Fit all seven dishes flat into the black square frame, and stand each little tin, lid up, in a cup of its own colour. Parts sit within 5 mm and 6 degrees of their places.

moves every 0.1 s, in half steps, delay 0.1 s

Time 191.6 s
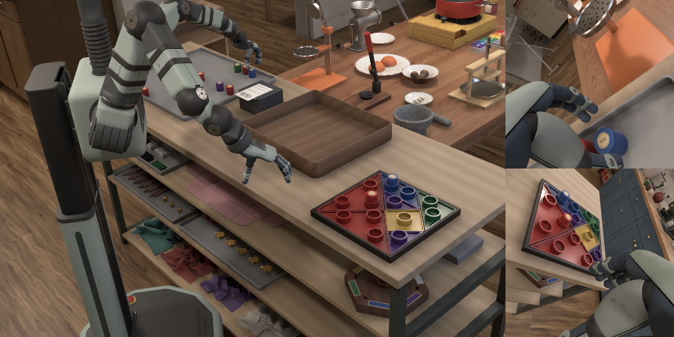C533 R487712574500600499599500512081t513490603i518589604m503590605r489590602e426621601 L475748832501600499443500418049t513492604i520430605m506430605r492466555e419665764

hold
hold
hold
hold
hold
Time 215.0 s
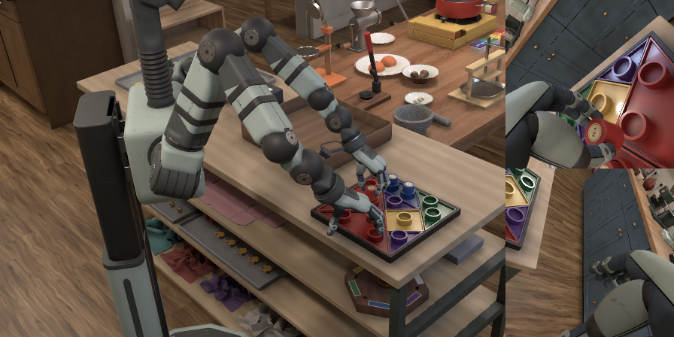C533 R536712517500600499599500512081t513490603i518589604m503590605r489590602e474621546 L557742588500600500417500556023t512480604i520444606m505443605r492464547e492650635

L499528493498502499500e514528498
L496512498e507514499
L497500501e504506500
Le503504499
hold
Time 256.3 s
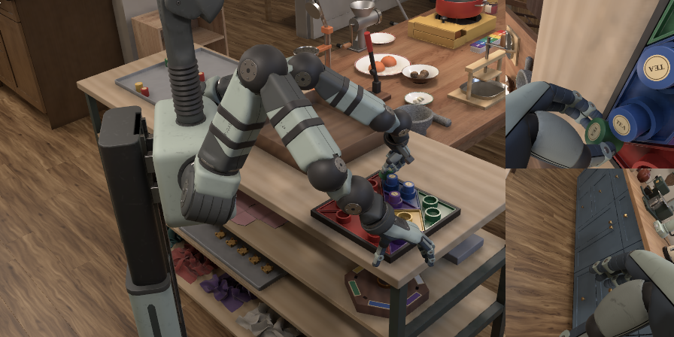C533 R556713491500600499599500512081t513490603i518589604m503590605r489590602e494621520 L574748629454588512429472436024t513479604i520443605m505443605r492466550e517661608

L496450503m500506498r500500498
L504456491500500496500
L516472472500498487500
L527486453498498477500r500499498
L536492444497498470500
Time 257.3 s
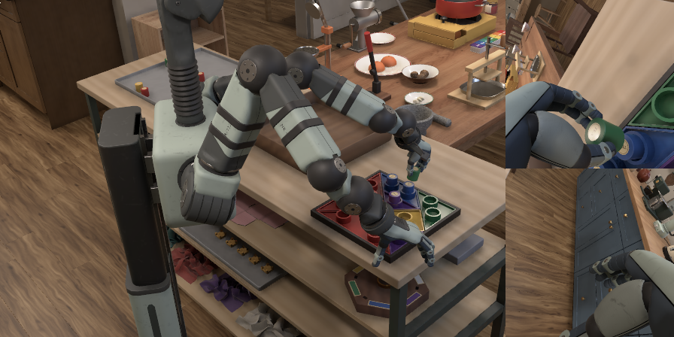C533 R556713491500600499599500512081t513490603i518589604m503590605r489590602e494621520 L592740604494600508425501434023t513479604i520443605m505443605r492464547e515661602

L528518451497498474500e513550486
L519526469498498481500e513550491
L510532485e510546494
L502526496500500496500e508534502
L497512501e504518502
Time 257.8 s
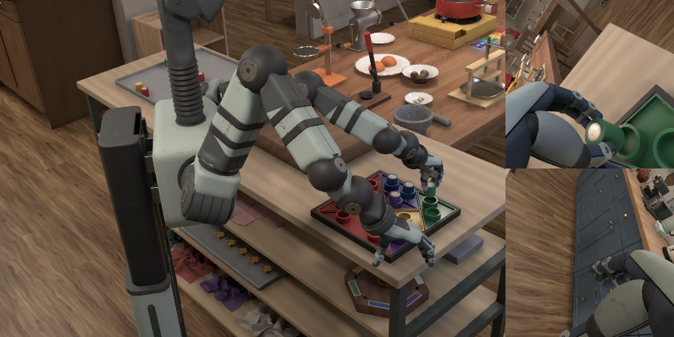C533 R556713491500600499599500512081t513490603i518589604m503590605r489590602e494621520 L596747597506600506426509433023t513479604i520443605m505443605r492464546e518671600

hold
hold
L497498501
hold
hold
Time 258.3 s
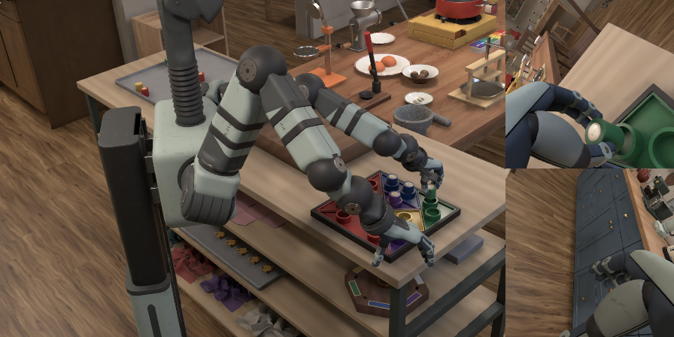C533 R556713491500600499599500512081t513490603i518589604m503590605r489590602e494621520 L596747597506600506426509433023t513479604i520443605m505443605r492464546e518672600

L496502503
L497506501499500497500t500486497
L498508499
L497510501501500498500
L497510501
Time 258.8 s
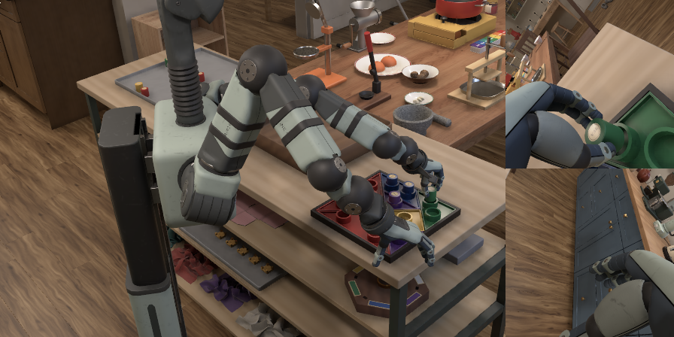C533 R556713491500600499599500512081t513490603i518589604m503590605r489590602e494621520 L596749596507600507427510433024t512479605i520443605m505443605r492464546e518673599

L496510503
L496508503
L496510503e504518506
L496510503
L496508503
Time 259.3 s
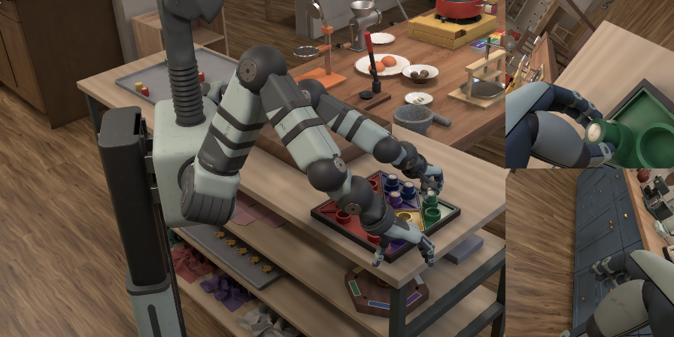C533 R556713491500600499599500512081t513490603i518589604m503590605r489590602e494621520 L596752597507600506427510433024t512479605i520443605m505443605r492464546e518676600

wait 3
Lt501488497i499506499
L496500503t501495499i500502499m500502499
Lt500501500i500499500m500499500
hold
L496496500t500501500i500499500m500499500
L496492500i500499500m500499500
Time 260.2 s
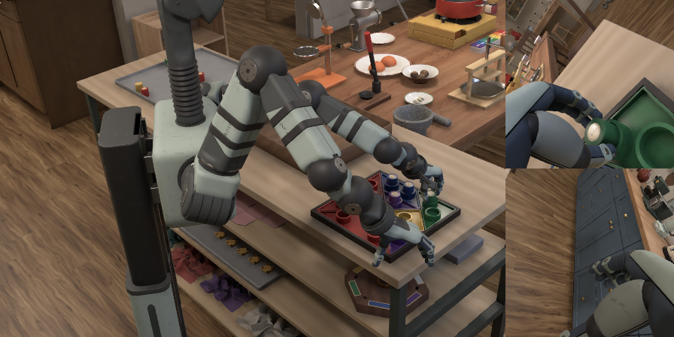C533 R556713491500600499599500512081t513490603i518589604m503590605r489590602e494621520 L596752597507600507427510433027t512481605i520442605m505441605r492464546e518676600

L496480503t500502500i500498500m500498500
L496468505t500506500i500494500m500494500r500501502
L494448513t500509500i500491500m500491500r500501504
L489438528t501509500i500490500m500490500r500502506
L477444560497498501500i500494500m500494500r500501506
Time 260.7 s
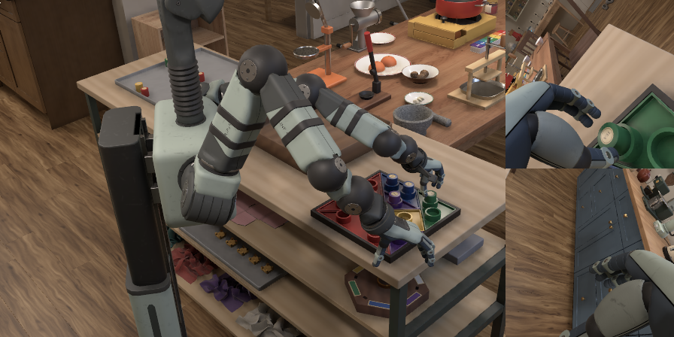C533 R556713491500600499599500512081t513490603i518589604m503590605r489590602e494621520 L596742599508599507427510433044t512489605i520433605m505432605r492466550e517667603

L466464588497496501500
L463478604499496502500r500500503
L463488604499496502500
L462490606499494502500
L462490606499494502500
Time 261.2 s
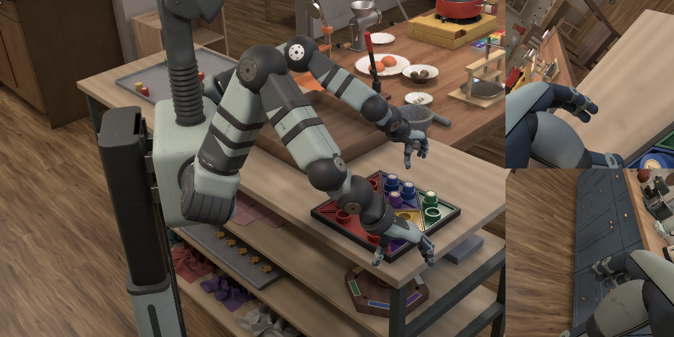C533 R556713491500600499599500512081t513490603i518589604m503590605r489590602e494621520 L587736626506600506429508430049t513492605i520430605m505430605r492466555e514652626

L462492606497496501500e475478588
L462494606497496501500e473486587
L464494607499496502500
L464496607499496502500
L463496604499496502500
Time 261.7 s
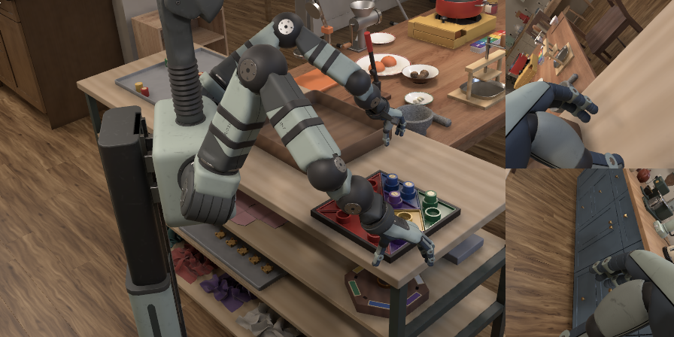C533 R556713491500600499599500512081t513490603i518589604m503590605r489590602e494621520 L577735655504600504432506427049t513492605i520430605m505430605r492466555e505647648

L463496604499496502500
L462498606499496502500
L463498604497496501500
L463500604497494501500
L464500602
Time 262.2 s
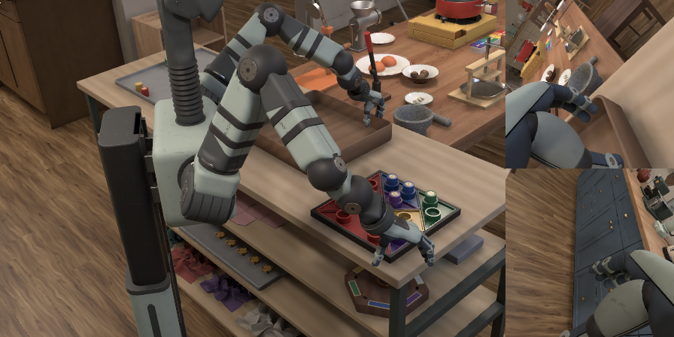C533 R556713492500600499599500512081t513490603i518589604m503590605r489590602e494621520 L569734681503600503435504424049t513492605i520430605m505430605r492466555e494647666

L463502604499496502500
L463502604499494502500
L464502602e467524542
L464504602500496500500e469528541
L462506602499494502500
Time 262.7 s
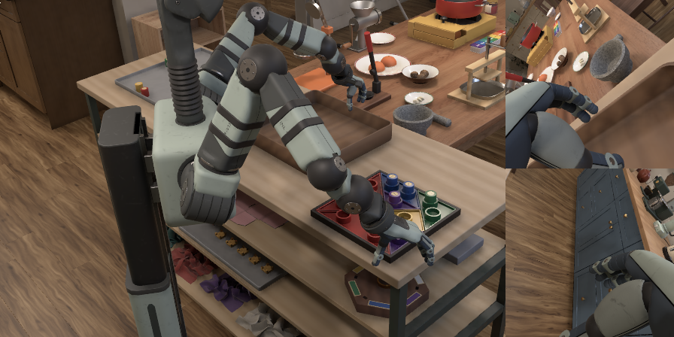C533 R556713492500600499599500512081t513490603i518589604m503590605r489590602e494621520 L558736712501600502438502421049t513492605i520430605m505430605r492466555e483652678

L463506604
L463506604500496500500
L463506600498494499500
L465506590
L471506575500496500500
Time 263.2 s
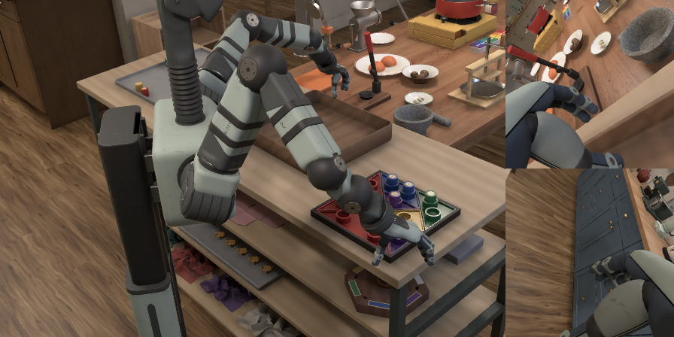C533 R556713492500600499599500512081t513490603i518589604m503590605r489590602e494621520 L550737738500600500442500419049t513492605i520430605m505430605r492466555e480661684

L477506556
L483504539
L490502520
hold
hold
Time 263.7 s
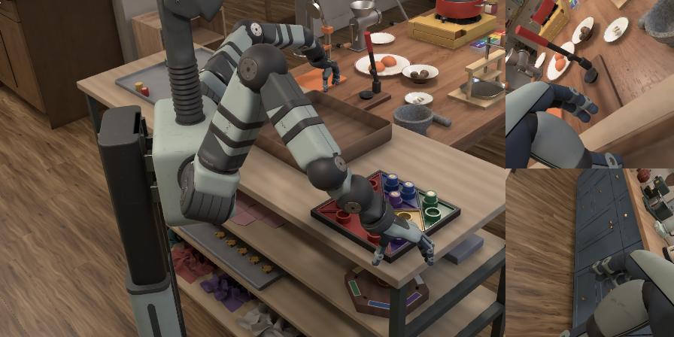C533 R556713492500600499599500512081t513490603i518589604m503590605r489590602e494621520 L546739750500600500442500418049t513492605i520430605m505430605r492466555e481665686

hold
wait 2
L499498493
hold
L499496493
hold
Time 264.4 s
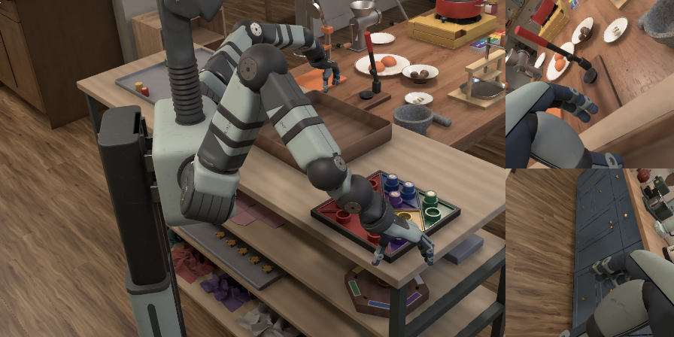C533 R556713492500600499599500512081t513490603i518589604m503590605r489590602e494621520 L546739749500600500443500418049t513492605i520430605m505430605r492466555e481665686

hold
hold
B499501500
B496506500
B492513500
B487521500
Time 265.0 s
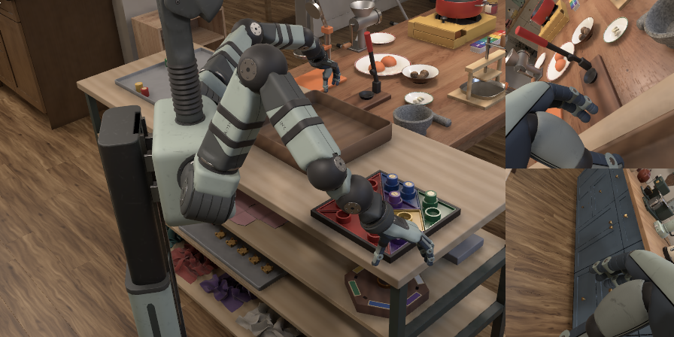C533 R555713493500600500599500512081t513490603i518589604m503590605r489590602e492621522 L545739750500600501442501418049t513492605i520430605m505430605r492466555e479665688

B482527500
B478534500
B474540500
B471544500
B469549500
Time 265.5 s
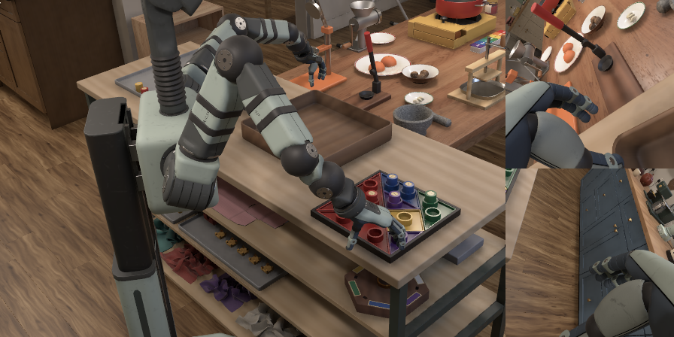C533 R539713512500600499599500512081t513490603i518589604m503590605r489590602e477621540 L529739769500600500443500418049t513492605i520430605m505430605r492466555e464665706

B466553499
B464556499
B463557500
L496498500 B462558500
B462559500
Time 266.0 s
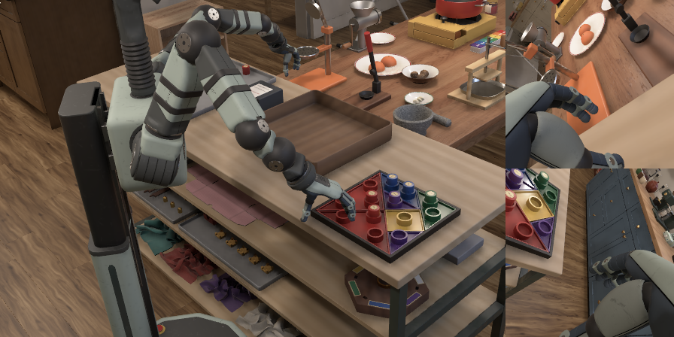C533 R518712537500600499599500512081t513490603i518589604m503590605r489590602e454621568 L509739794500600500442500418049t513492605i520430605m505430605r492466555e441665734

B463558500
B464556500
B466553500
B468549500
B471544500
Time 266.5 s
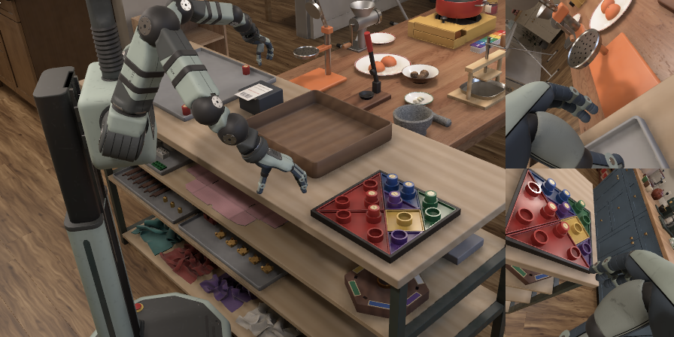C533 R493712568500600499599500512081t513490603i518589604m503590605r489590602e432621595 L484739825500600500442500418049t513492605i520430605m505430605r492466555e418665761

B474540500
B478535500
B482528499
B486521500
B491514500
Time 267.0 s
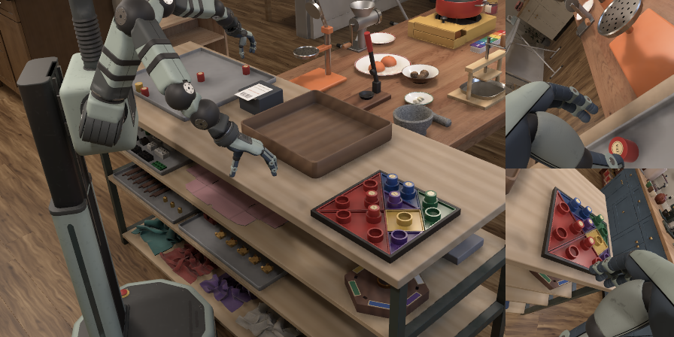C533 R480712583500600499599500512081t513490603i518589604m503590605r489590602e419621611 L471739840500600500442500418049t513492605i520430605m505430605r492466555e405665777

B496507500
hold
hold
hold
hold
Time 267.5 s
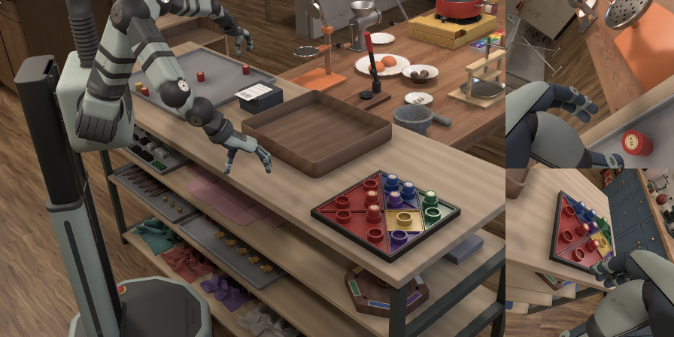C533 R479713584500600499599500512081t513490603i518589604m503590605r489590602e417621613 L470739842500600501442501418049t513492605i520430605m505430605r492466555e404665779

hold
hold
hold
hold
L501518494
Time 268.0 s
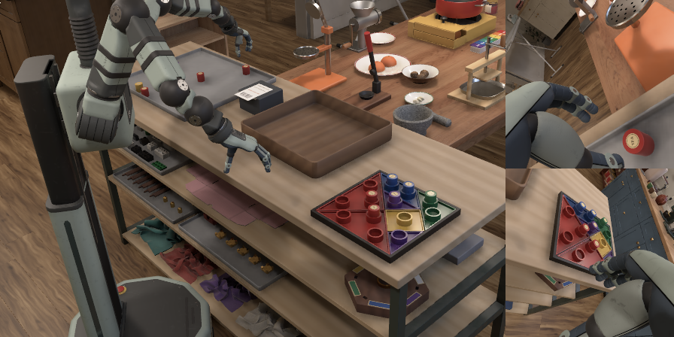C533 R479713585500600499599500512081t513490603i518589604m503590605r489590602e417621613 L469739842500600500442500418049t513492605i520430605m505430605r492466555e404665779

L500538491
L500542491
L502532492
L501516494
hold
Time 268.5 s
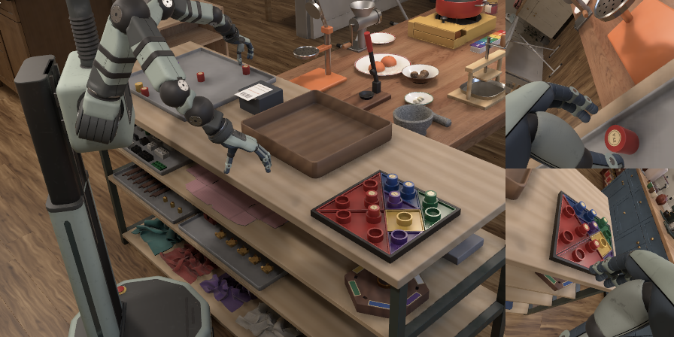C533 R479713585500600499599500512081t513490603i518589604m503590605r489590602e417621613 L470748841500600500442500418049t513492605i520430605m505430605r492466555e406669779

hold
hold
hold
hold
hold
L496498498
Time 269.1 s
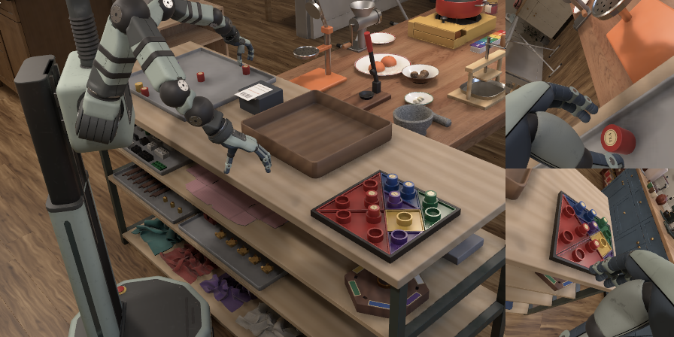C533 R479713585500600499599500512081t513490603i518589604m503590605r489590602e417621613 L470748841500600500442500418049t513492605i520430605m505430605r492466555e406669779

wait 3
L498502499500498500500t500497500i500504500m500503500
L498510499502498501500t500496500i500505500m500505500
L499516497i500505500m500505500
L497518496t500496500i500505500m500505500
L496518498t500496500i500505500m500505500
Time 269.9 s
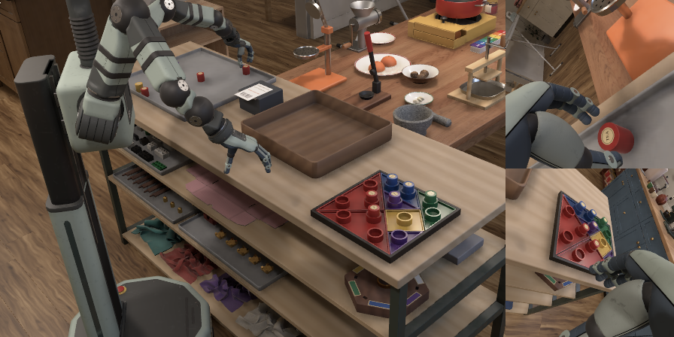C533 R479713585500600499599500512081t513490603i518589604m503590605r489590602e417621613 L470752841500600501443501418041t513488605i520435605m505434605r492466555e407671779

L498516499t500496500i500505500m500505500
L499510497t500496500i500505500m500505500
L499504497t499495500i500505500m500505500
L497502496t499495500i500505500m500505500
Lt500494500i500505500m500505500
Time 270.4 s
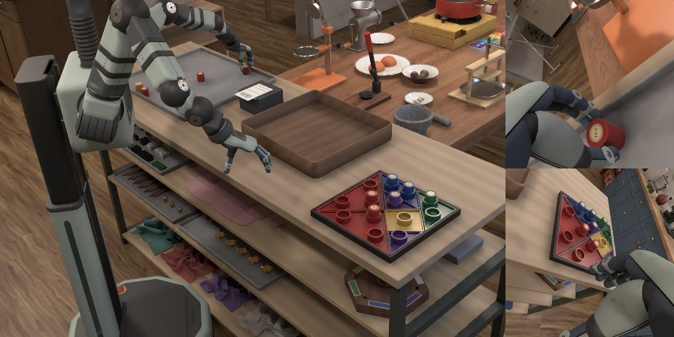C533 R479713585500600499599500512081t513490603i518589604m503590605r489590602e417621613 L470755841500600501443501418027t512482605i520443605m505443605r492466555e408674779

Lt500498500i499500500m500501500
L496496498t501493498i499502499m500502499
L498490499t501487497i499505499m500504498r500500498
L499482497t501484496i499507498m500507497
L499468497i499508498r500500497
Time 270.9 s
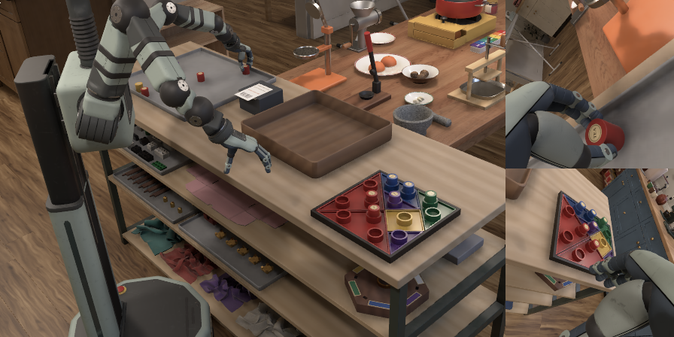C533 R479713585500600499599500512081t513490603i518589604m503590605r489590602e417621613 L470754841500600501443501418024t513480605i520444606m505443605r492466554e407673779

L497456496t501485496i499509497m500508497
L500440491i499508498r500500498
L502428481500504500500r500500498
L512432452500510500500
L522442422500516500500r500500498
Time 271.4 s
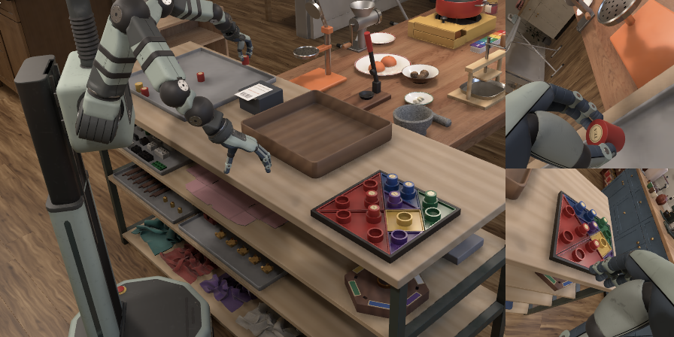C533 R479713585500600499599500512081t513490603i518589604m503590605r489590602e417621613 L471740838500600501441501419023t512480605i520444605m505444605r492466551e403662778

L529462403499520502500
L531480395499522502500r500500498
L531488393500524500500
L532488391500524500500e502478486
L531488393500522500500r500499499
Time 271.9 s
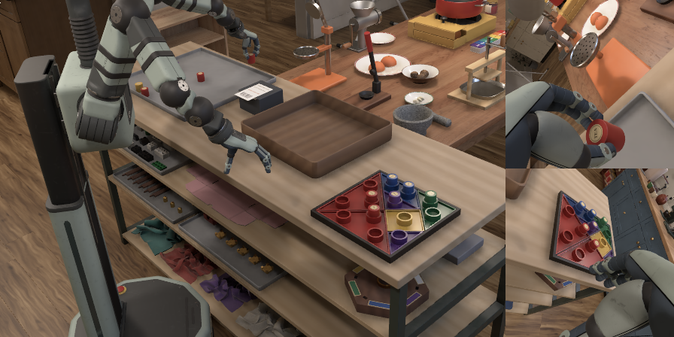C533 R479713585500600499599500512081t513490603i518589604m503590605r489590602e417621613 L480733809500600501425501434023t512480605i520444605m505444605r492466548e402651773

L530490392498522499500
L530492392498524499500
L532494391500524500500
L531496393500522500500r500499499
L531496393500522500500
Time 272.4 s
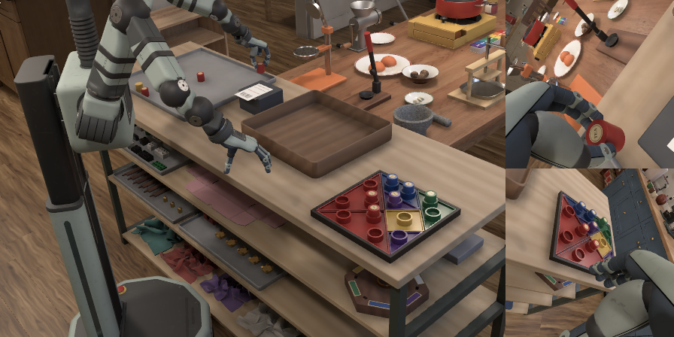C533 R479713585500600499599500512081t513490603i518589604m503590605r489590602e417621613 L489731779500600501412500452023t512480605i520444605m505444605r492465547e407646766

L530498397500522500500
L531498395498524499500
L530498392498524499500
L531496395500522500500
L531498393500522500500e541502457
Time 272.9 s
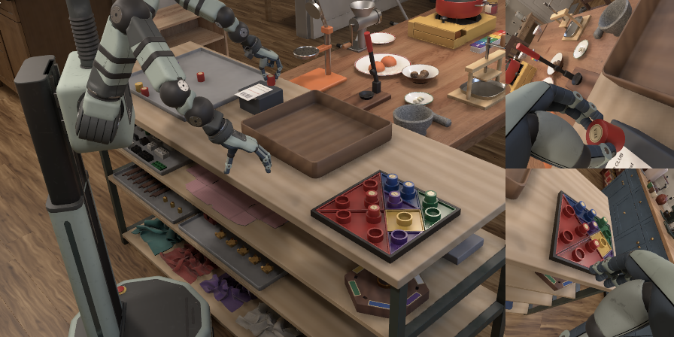C533 R479713585500600499599500512081t513490603i518589604m503590605r489590602e417621613 L498731751500600501404500472023t512480605i520444605m505444605r492464547e416643755

L531498395500524500500
L530500397500524500500
L531500395498522499500
L531500395498522499500
L530502397500522500500
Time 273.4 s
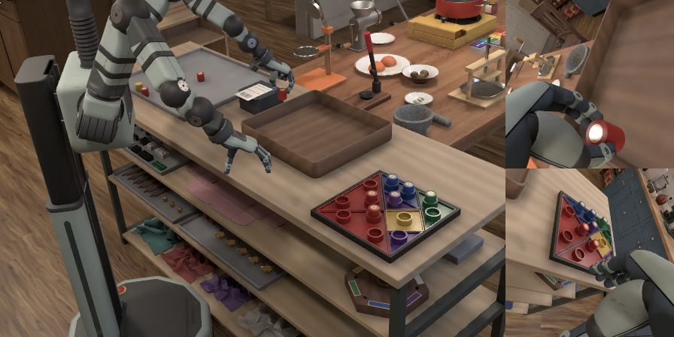C533 R479713584500600499599500512081t513490603i518589604m503590605r489590602e417621613 L507732721500600500400500493023t512480605i520444605m505444605r492464547e427644742

L530504397500522500500
L530504397498522499500
R497498501 L531504395499524497500
L531506395501524498500
L532506398500522500500
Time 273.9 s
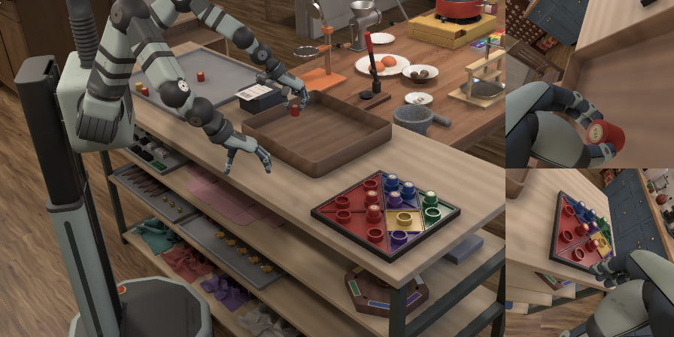C533 R479713584500600499599500512081t513490603i518589604m503590605r489590602e417621613 L515734695500600500401500513023t512480605i520444605m505444605r492464547e435650724

L531508399500522500500
L525508410498520499500
L521506424498518499500
L516504443501512498500
L510504460501508498500
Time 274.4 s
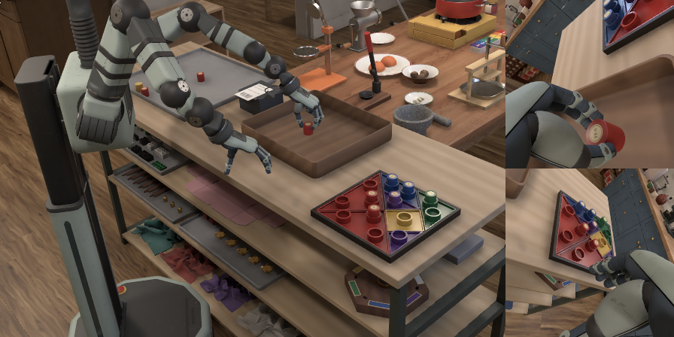C533 R479713584500600499599500512081t513490603i518589604m503590605r489590602e417621613 L523736669500600501405500532023t512480605i520444605m505444605r492464547e440660708

L502504481
L499500497498502499500
hold
hold
hold
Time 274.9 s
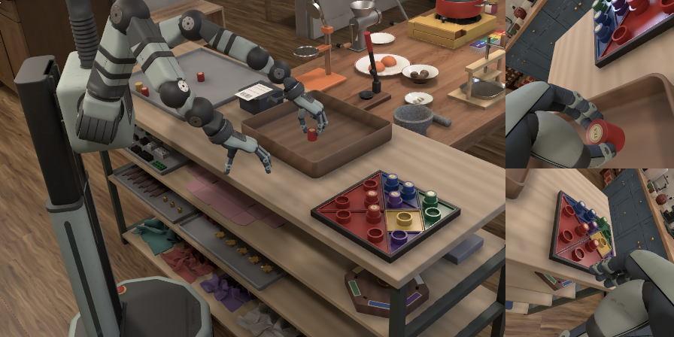C533 R479713584500600499599500512081t513490603i518589604m503590605r489590602e417621613 L524737666500600500406500534023t512480605i520444605m505444605r492464547e441662706

hold
L496498503
L497500505
hold
hold
